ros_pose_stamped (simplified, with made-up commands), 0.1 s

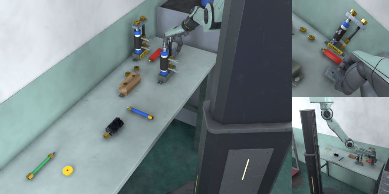R 679 151 34, 0 0 -100, 56 83 0, 26, tips 19 31 148, 30 76 149, 8 76 149, -13 49 71. Base. Camera -738 289 952, 75 1 -66, -1 -100 -3
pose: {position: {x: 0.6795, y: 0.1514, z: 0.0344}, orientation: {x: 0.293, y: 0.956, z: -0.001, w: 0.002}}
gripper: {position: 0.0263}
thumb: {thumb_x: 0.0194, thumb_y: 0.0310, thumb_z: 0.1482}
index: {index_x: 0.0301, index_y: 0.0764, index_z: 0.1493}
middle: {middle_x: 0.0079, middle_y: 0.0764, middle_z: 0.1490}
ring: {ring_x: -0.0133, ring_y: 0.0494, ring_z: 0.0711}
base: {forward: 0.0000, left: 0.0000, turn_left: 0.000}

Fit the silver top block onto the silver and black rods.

pose: {position: {x: 0.6770, y: 0.1519, z: 0.0679}, orientation: {x: 0.291, y: 0.957, z: -0.001, w: 0.002}}
gripper: {position: 0.0116}
thumb: {thumb_x: 0.0216, thumb_y: 0.0550, thumb_z: 0.1411}
index: {index_x: 0.0287, index_y: 0.0648, index_z: 0.1455}
middle: {middle_x: 0.0073, middle_y: 0.0656, middle_z: 0.1447}
ring: {ring_x: -0.0133, ring_y: 0.0498, ring_z: 0.0689}
base: {forward: 0.0001, left: 0.0000, turn_left: 0.000}
